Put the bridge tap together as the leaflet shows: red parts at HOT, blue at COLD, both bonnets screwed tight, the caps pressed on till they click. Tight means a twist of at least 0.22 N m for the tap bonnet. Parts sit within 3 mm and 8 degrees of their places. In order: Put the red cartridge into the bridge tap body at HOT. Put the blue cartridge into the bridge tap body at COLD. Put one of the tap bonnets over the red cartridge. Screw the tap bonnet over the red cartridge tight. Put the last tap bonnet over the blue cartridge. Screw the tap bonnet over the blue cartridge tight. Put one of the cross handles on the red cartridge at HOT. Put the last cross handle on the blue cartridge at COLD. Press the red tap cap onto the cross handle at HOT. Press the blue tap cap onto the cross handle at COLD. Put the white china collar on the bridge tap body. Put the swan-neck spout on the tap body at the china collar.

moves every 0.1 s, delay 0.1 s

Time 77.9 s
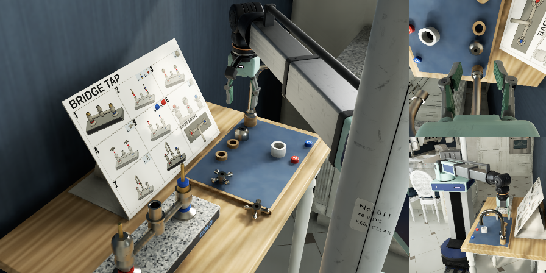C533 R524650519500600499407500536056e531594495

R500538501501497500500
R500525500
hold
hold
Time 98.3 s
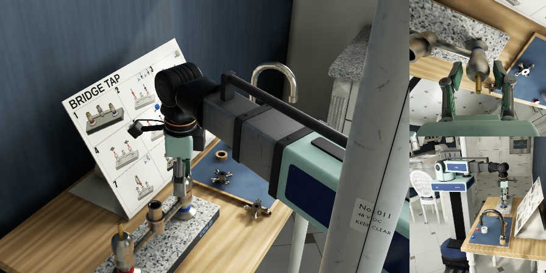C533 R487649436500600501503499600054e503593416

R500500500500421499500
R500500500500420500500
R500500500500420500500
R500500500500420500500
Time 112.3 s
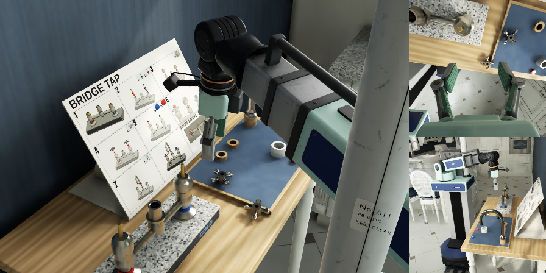C533 R508628439496600507529494596071e526577414

R555540506505498502500
R546548506505498501500
R534556505505497501500
R522560503505498501500
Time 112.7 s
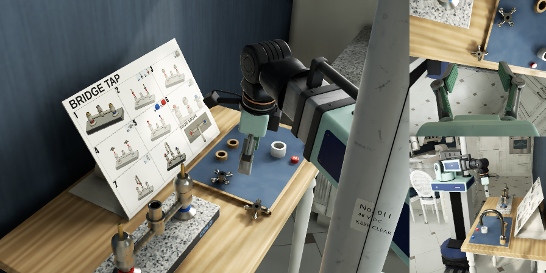C533 R525641441493599512527490596071e540589411

R512558502504498501500
R505552501503499501500
R502543501
R501532500
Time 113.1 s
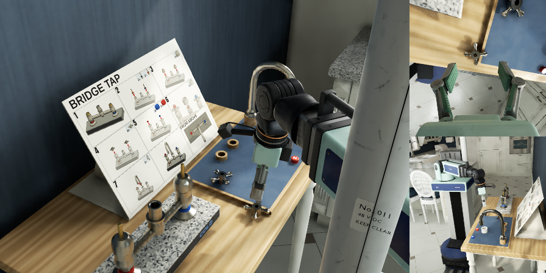C533 R529658442491598516525487596071e543602410

R501520500
hold
hold
hold
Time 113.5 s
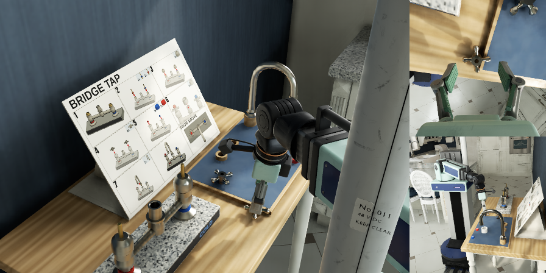C533 R529665442491598516525486596071e544606410

hold
R499510500
R499519501499501501500
R499525502
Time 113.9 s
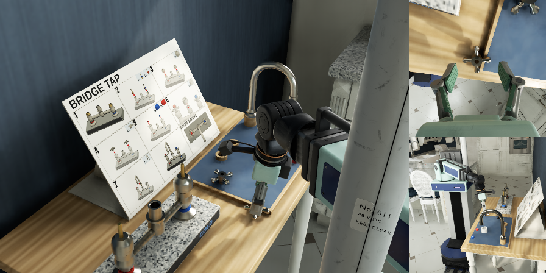C533 R529667442491598516525487596071e543608410

R499523502
R500517502500501500500
R500510501500501500460
R500505501500500500460
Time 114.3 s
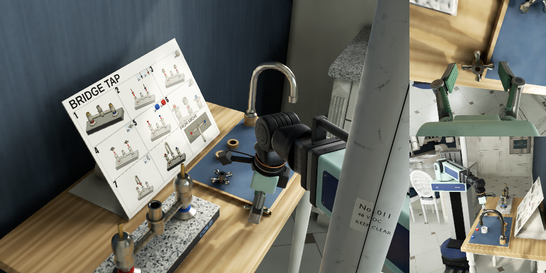C533 R529673443491598516526487596071e543613411

R500502500500500500460
R500500500500500500460
R500500500500500500460
R500500500500500500490
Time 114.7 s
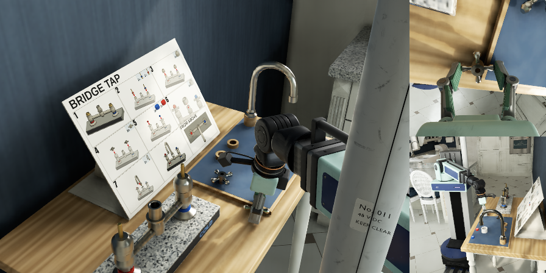C533 R529673443491598516526487596058e543613411

R500498500500500500490
R499490499500500500490
R496479497
R487469491
R477463483
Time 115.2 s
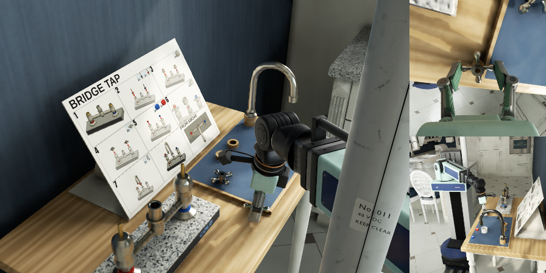C533 R528671442491598516526487596058e543611411

R465461474
R457462468
R451464464
R448466462
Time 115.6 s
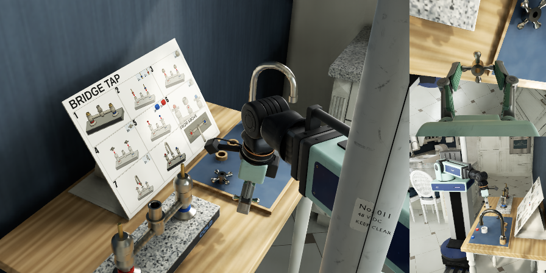C533 R518658435491598516526487596058e533600403

R447466461499497500500
R446467460499493499500
R446467460497480498500
R447468461495468497500
